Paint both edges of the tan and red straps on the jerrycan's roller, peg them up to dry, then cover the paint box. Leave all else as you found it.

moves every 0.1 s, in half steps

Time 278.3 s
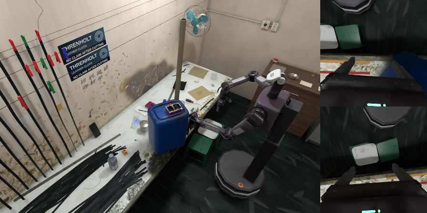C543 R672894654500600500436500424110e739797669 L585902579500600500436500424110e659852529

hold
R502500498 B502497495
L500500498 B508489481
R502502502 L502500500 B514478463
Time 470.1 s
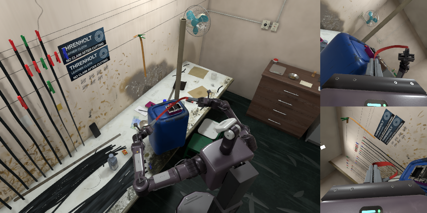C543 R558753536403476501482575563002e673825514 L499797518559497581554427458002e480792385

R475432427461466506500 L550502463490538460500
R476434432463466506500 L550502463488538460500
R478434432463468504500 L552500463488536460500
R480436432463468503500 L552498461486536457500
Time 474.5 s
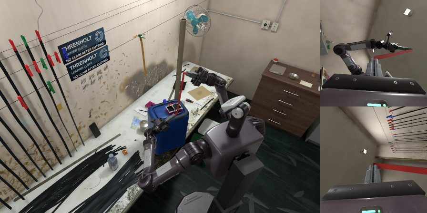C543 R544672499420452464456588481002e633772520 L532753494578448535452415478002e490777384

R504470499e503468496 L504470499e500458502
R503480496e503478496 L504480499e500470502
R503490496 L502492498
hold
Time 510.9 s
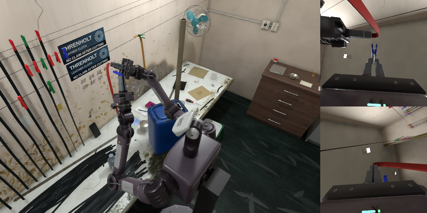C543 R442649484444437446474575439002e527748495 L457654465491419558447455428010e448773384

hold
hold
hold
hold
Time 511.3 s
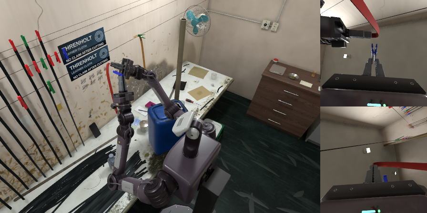C543 R442649484444437446474575439002e527748495 L457654465491419558447455428010e448773384

hold
hold
hold
hold
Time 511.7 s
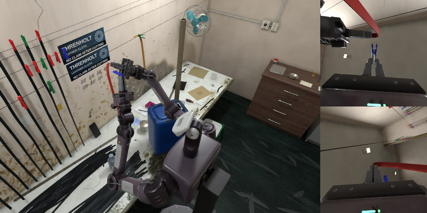C543 R442649484444437446474575439002e527748495 L457654465491419558447455428010e448773384

hold
hold
hold
hold
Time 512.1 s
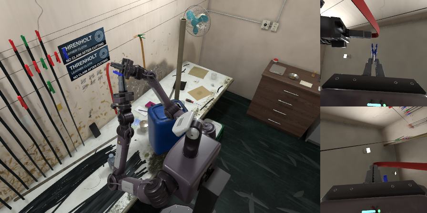C543 R442649484444437446474575439002e527748495 L457654465491419558447455428010e448773384

hold
hold
hold
hold
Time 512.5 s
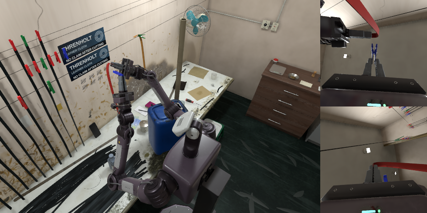C543 R442649484444437446474575439002e527748495 L457654465491419558447455428010e448773384

hold
hold
hold
hold
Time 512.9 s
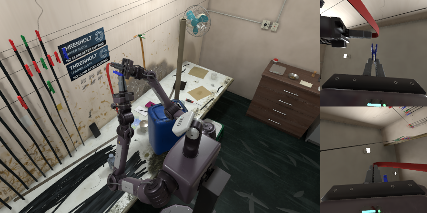C543 R442649484444437446474575439002e527748495 L457654465491419558447455428010e448773384

hold
hold
hold
hold
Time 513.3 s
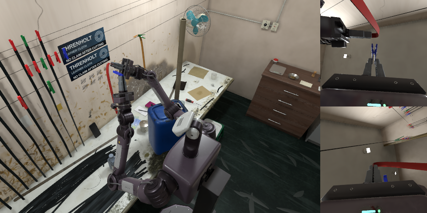C543 R442649484444437446474575439002e527748495 L457654465491419558447455428010e448773384

hold
hold
hold
hold
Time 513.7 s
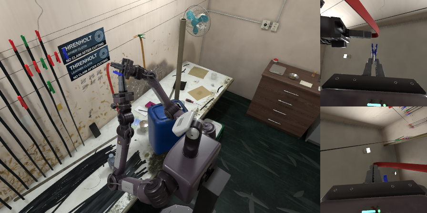C543 R442649484444437446474575439002e527748495 L457654465491419558447455428010e448773384

hold
hold
hold
hold
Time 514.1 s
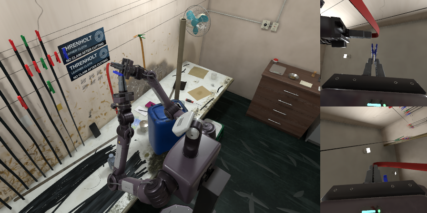C543 R442649484444437446474575439002e527748495 L457654465491419558447455428010e448773384

hold
hold
hold
hold
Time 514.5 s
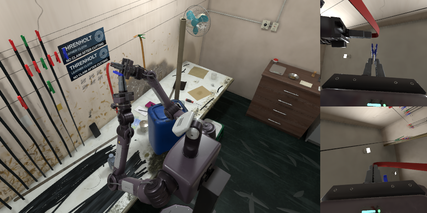C543 R442649484444437446474575439002e527748495 L457654465491419558447455428010e448773384

hold
hold
hold
hold
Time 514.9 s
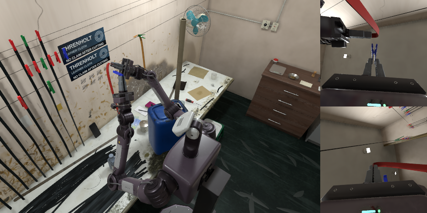C543 R442649484444437446474575439002e527748495 L457654465491419558447455428010e448773384

hold
hold
hold
hold
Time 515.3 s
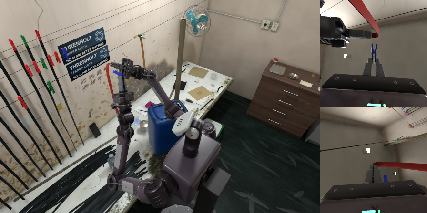C543 R442649484444437446474575439002e527748495 L457654465491419558447455428010e448773384

hold
hold
hold
hold
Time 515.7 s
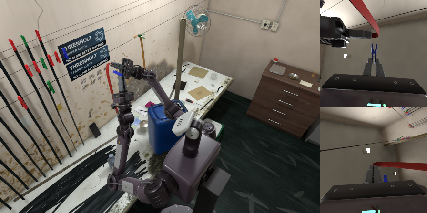C543 R442649484444437446474575439002e527748495 L457654465491419558447455428010e448773384

hold
hold
hold
hold
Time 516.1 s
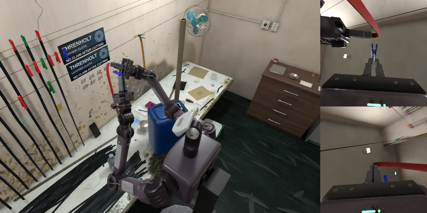C543 R442649484444437446474575439002e527748495 L457654465491419558447455428010e448773384

hold
hold
L500500498
L492500499
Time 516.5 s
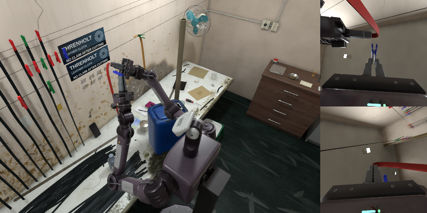C543 R442649484444437446474575439002e527748495 L456654465491419558447454428010e448773384

L482502501
L477502505
L475500504502502500500
L479500507
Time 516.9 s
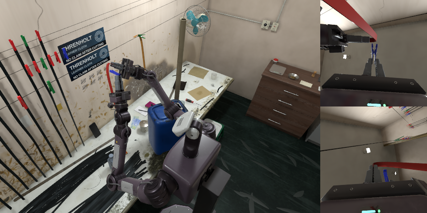C543 R442649484444437446474575439002e527748495 L451654466491419558446455429010e447772383

L485502508
L489502508
L489500508
L489500506
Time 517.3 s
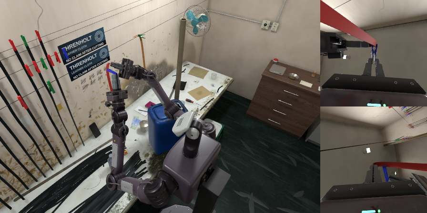C543 R442649484444437446474575439002e527748495 L448654469492419558446455429010e447771384

L491500505498500500500
R500500498 L495500503493500503500
R498500500 L498496502491500509500
R496500501 L496494501484500514500
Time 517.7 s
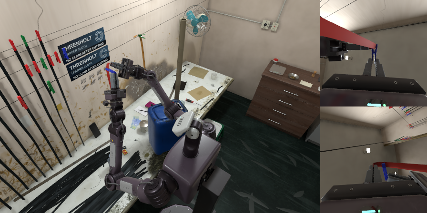C543 R441649485444437446474575439002e527747495 L446653470494421561448450431010e445769383

R493502503 L493492505475500518500
R491502505 L491490507468500523500
R489500506 L491488509464500527500
R489500508 L491486509461500529500
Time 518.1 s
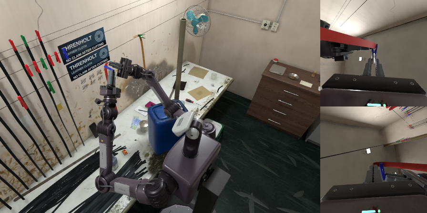C543 R439649486444437446474575439002e527745495 L444651472506437577458428444010e435757375

R489500508 L489484508459500530500
R489500508 L488484510457500532500
R489502508 L490486511457500530500
R488502510 L492488511459500528500
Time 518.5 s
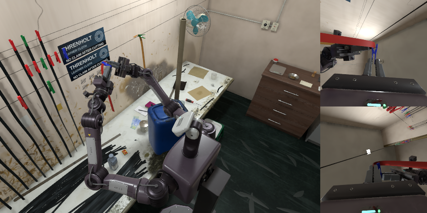C543 R435649488444437446474575439002e526742495 L440647475518467593478407471010e430733369

R490500511 L492488511464500527500
R493500507 L493490509468500523500
R493502505 L495492507473498520500
L497494504481498515500
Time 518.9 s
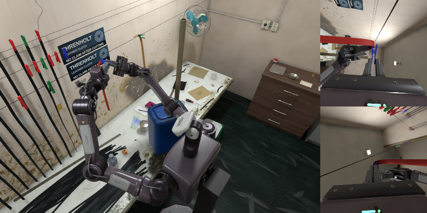C543 R433649491444437446474575439002e526739495 L438645477521494598496400495010e434711369

R500502500 L502496500489500508500
R500500500
L502500498498500502500
hold
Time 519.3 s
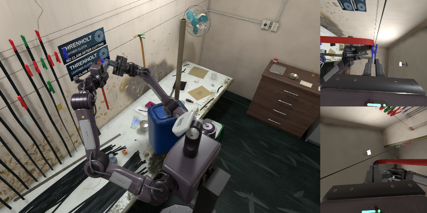C543 R432649491444437446474575439002e526738495 L438644478521500598500400500010e437705369

hold
hold
hold
hold
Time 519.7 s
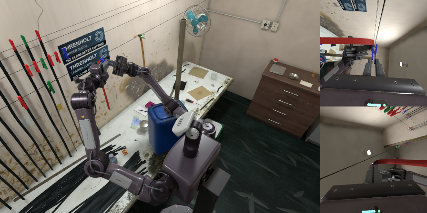C543 R432649491444437446474575439002e526738495 L438644478521500598500400500010e437705369

hold
L502500498502500500500
hold
hold
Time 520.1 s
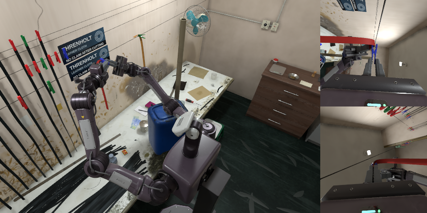C543 R432649491444437446474575439002e526738495 L438644478521500598500400500010e437705369

hold
hold
hold
hold
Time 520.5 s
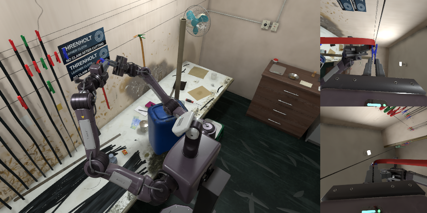C543 R432649491444437446474575439002e526738495 L438644478521500598500400500010e437705369

hold
hold
hold
hold
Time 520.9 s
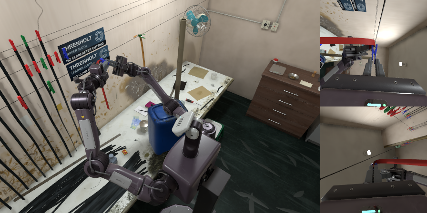C543 R432649491444437446474575439002e526738495 L438644478521500598500400500010e437705369

hold
hold
hold
hold
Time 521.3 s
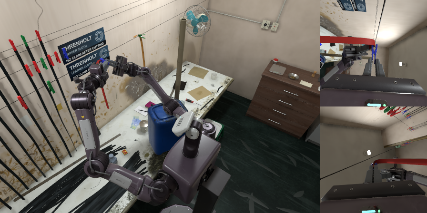C543 R432649491444437446474575439002e526738495 L438644478521500598500400500010e437705369

hold
hold
R500504500 L500504500
R495508503 L498506502
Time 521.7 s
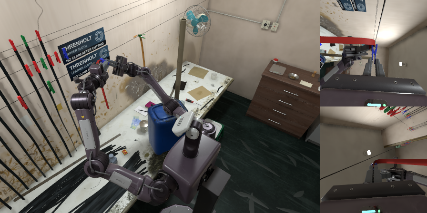C543 R432649491444437446474575439002e526738495 L437644478521500598500400500010e437705369

R489508508 L495508505
R486506510 L493506507
R486504510 L491504507
R489502506 L491500507
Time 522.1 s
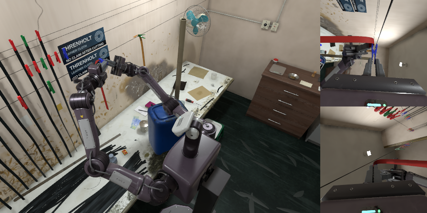C543 R429650494444437446474575439002e525734495 L435645480521500598500400500010e437705370

R495496503 L495496503
R502492500 L502492500
R502492498 L504492499
R503492496 L503492496
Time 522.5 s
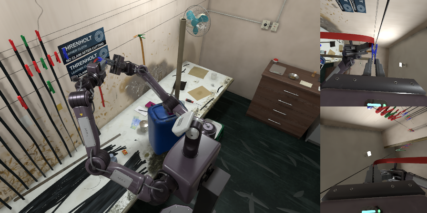C543 R427649495444437446474575439002e525731494 L434644481521500598500400500010e438703371

R502496498 L500496498
R500500500 L498500500
R498502502 L495502505
R498502502 L493502507
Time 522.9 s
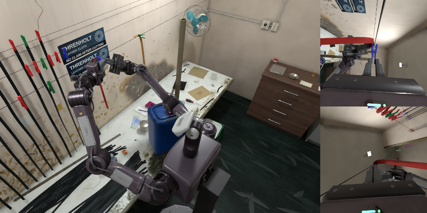C543 R427648495444437446474575439002e524729494 L433643481521500598500400500010e439702372

R498500502 L493500507
R500500500 L493500505
L495500503
L498500502
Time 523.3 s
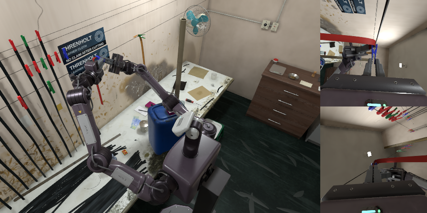C543 R426648496444437446474575439002e524727494 L431643483521500598500400500010e440701373

L500502500
hold
hold
hold
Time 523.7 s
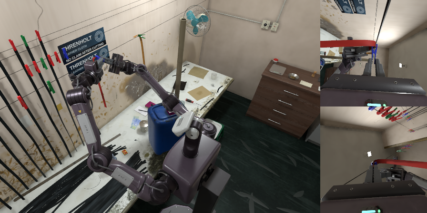C543 R426648496444437446474575439002e524727494 L430643483521500598500400500010e440700373

hold
hold
L504500499
hold
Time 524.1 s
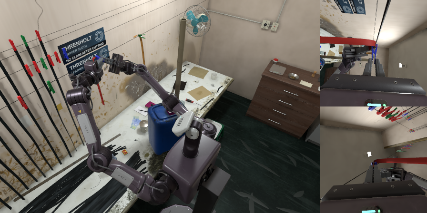C543 R426648496444437446474575439002e524727494 L430643483521500598500400500010e440700373

hold
hold
hold
hold
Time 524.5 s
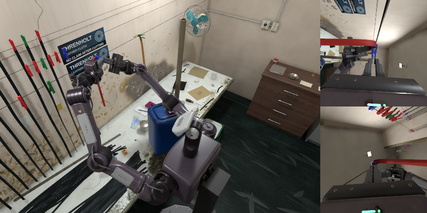C543 R426648496444437446474575439002e524727494 L431643483521500598500400500010e440700373

hold
hold
hold
hold
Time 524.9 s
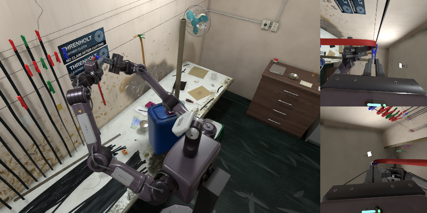C543 R426648496444437446474575439002e524727494 L431643483521500598500400500010e440700373

hold
hold
hold
hold
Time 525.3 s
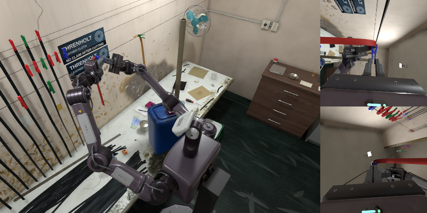C543 R426648496444437446474575439002e524727494 L431643483521500598500400500010e440700373

hold
hold
hold
hold
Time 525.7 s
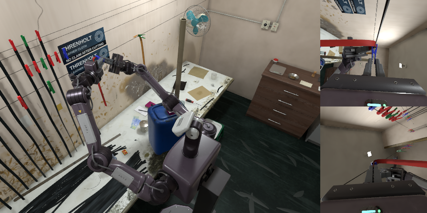C543 R426648496444437446474575439002e524727494 L431643483521500598500400500010e440700373

hold
hold
hold
hold
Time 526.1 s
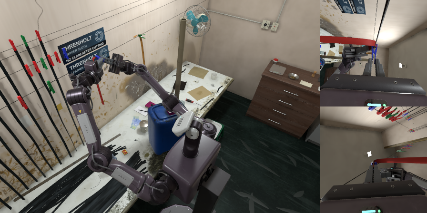C543 R426648496444437446474575439002e524727494 L431643483521500598500400500010e440700373

hold
hold
hold
hold
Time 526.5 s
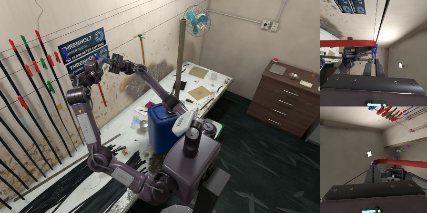C543 R426648496444437446474575439002e524727494 L431643483521500598500400500010e440700373

L505502497500500500530
hold
hold
hold
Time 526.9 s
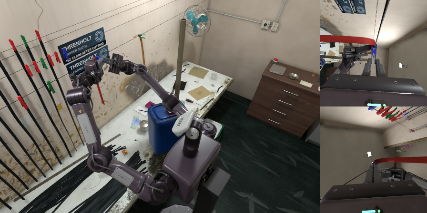C543 R426648496444437446473575439002e524727494 L431643483521500598500400500024e440700373

hold
hold
hold
hold
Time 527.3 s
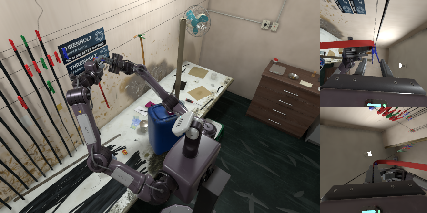C543 R426647496444436447473575439002e524727494 L431643483521500598500400500040e440700373

hold
hold
hold
hold
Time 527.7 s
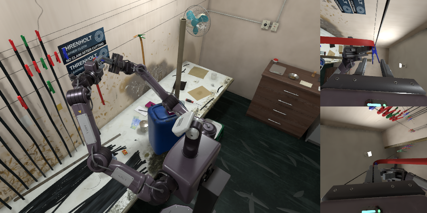C543 R426647496444437447473575439002e524727494 L431643483521500598500400500040e440700373

hold
hold
hold
hold
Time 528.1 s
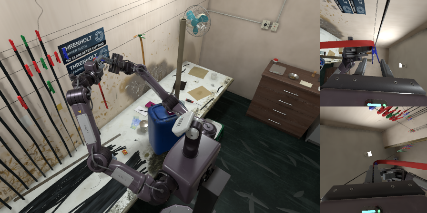C543 R426647496444437447473575439002e524727494 L431643483521500598500400500040e440700373

hold
hold
hold
hold
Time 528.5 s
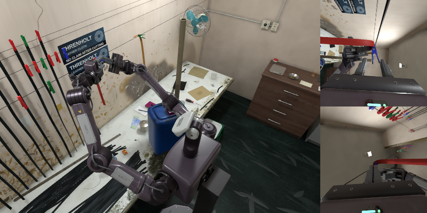C543 R426647496444437447473575439002e524727494 L431643483521500598500400500040e440700373

hold
hold
hold
hold
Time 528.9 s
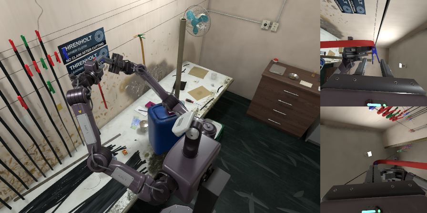C543 R426647496444437447473575439002e524727494 L431643483521500598500400500040e440700373

hold
hold
hold
hold
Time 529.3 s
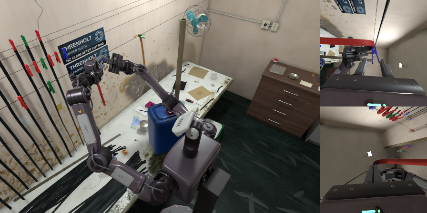C543 R426647496444437447473575439002e524727494 L431643483521500598500400500040e440700373

hold
R504502499500500500500
hold
hold
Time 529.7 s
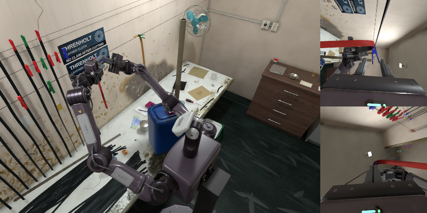C543 R426647496444436447473575439002e524727493 L431643483521500598500400500040e440700373

hold
hold
R504502499
hold
